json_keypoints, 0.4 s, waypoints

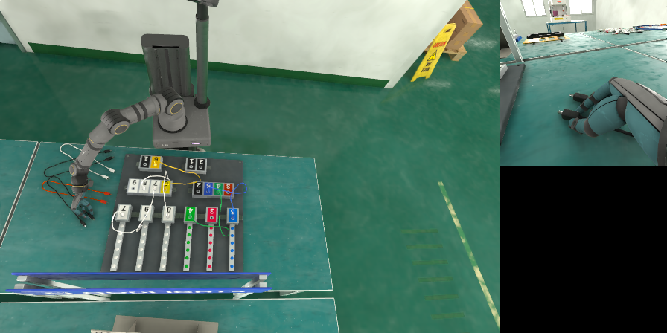R 480 -401 -1, 55 49 -68, 67 -74 0, 4, tips 13 27 105, 13 50 107, 6 36 62. Base. Camera 966 85 1366, -44 20 -88, 14 98 15
{"arm": {"points": [413.9, -459.3, 80.9, 471.6, -392.0, -0.9, 487.4, -409.6, -0.8], "thumb": [13.4, 26.7, 104.6], "index": [13.5, 49.5, 106.6], "middle": [5.6, 36.4, 62.3]}, "base": [0.0, 0.0, 0.000]}

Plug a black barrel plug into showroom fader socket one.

{"arm": {"points": [414.1, -458.6, 87.5, 473.0, -392.7, 5.7, 486.3, -407.6, 5.7], "thumb": [14.4, 44.2, 97.6], "index": [16.6, 31.0, 97.5], "middle": [5.6, 36.4, 59.3]}, "base": [0.4, -0.8, 0.000]}
